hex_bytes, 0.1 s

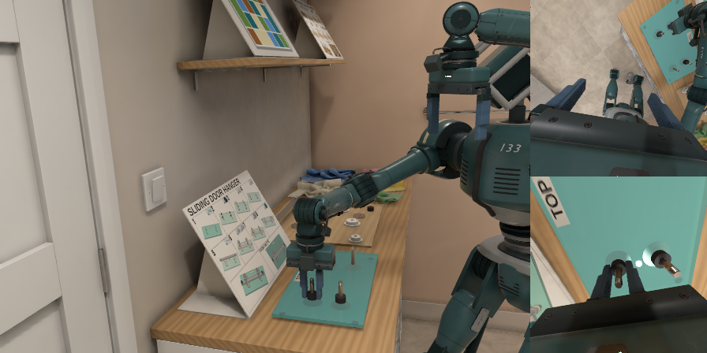R 88 536 1018, 0 100 -2, 95 -1 -31, 25. L 371 135 896, 0 100 0, -40 0 92, 110. Base. Camera 570, -1 23 97, 100 5 0

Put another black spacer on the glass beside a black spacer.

7F98038038087FB7FDACB800800800800800800000800800800
